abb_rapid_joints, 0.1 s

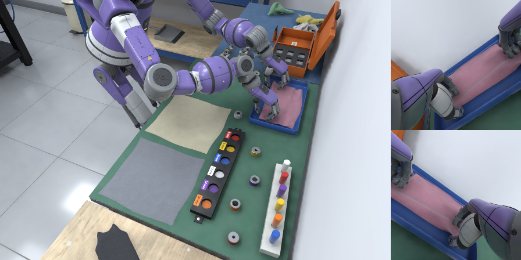R joints 76 31 -68 90 23 -66 60, 593 -98 19, 5 0 -100, 100 0 5, 27, tips 15 27 124, 21 68 125, 4 70 125, -12 67 122. L joints 58 17 -38 90 9 -73 38, 593 88 19, 5 0 -100, -100 0 -5, 28, tips 15 -26 124, 21 -68 125, 4 -70 125, -13 -67 122. Torso joints 437. Base. Camera 649 -899 731, -27 63 -73, 92 39 0
T_ROB_R: MoveAbsJ [75.9,30.7,-68.4,89.9,23.2,-66.3,60.4], vmax, fine, tool0;
T_ROB_R: g_MoveTo 26.9;
T_ROB_R: Set_thumb [15.4,27.1,123.9];
T_ROB_R: Set_index [21.0,68.3,124.8];
T_ROB_R: Set_middle [4.1,69.7,125.0];
T_ROB_R: Set_ring [-12.4,67.1,122.0];
T_ROB_L: MoveAbsJ [57.7,16.7,-38.3,89.6,8.5,-73.2,38.1], vmax, fine, tool0;
T_ROB_L: g_MoveTo 28.2;
T_ROB_L: Set_thumb [15.2,-25.9,123.8];
T_ROB_L: Set_index [20.7,-68.4,124.7];
T_ROB_L: Set_middle [4.2,-69.8,124.7];
T_ROB_L: Set_ring [-12.6,-67.3,121.7];
Set_torso [436.8];
Set_base [0.0,0.0,0.0];

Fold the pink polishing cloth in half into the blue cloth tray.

T_ROB_R: MoveAbsJ [75.9,30.5,-68.4,89.4,23.1,-66.1,60.3], vmax, fine, tool0;
T_ROB_R: g_MoveTo 17.7;
T_ROB_R: Set_thumb [15.4,34.2,122.3];
T_ROB_R: Set_index [21.0,63.8,124.4];
T_ROB_R: Set_middle [4.1,67.3,124.5];
T_ROB_R: Set_ring [-12.4,65.2,122.0];
T_ROB_L: MoveAbsJ [57.8,16.6,-38.4,88.8,8.3,-72.6,38.1], vmax, fine, tool0;
T_ROB_L: g_MoveTo 19.7;
T_ROB_L: Set_thumb [15.7,-32.0,122.6];
T_ROB_L: Set_index [20.7,-66.3,124.2];
T_ROB_L: Set_middle [4.2,-67.0,124.4];
T_ROB_L: Set_ring [-12.6,-65.5,121.8];
Set_base [-0.1,0.1,0.0];
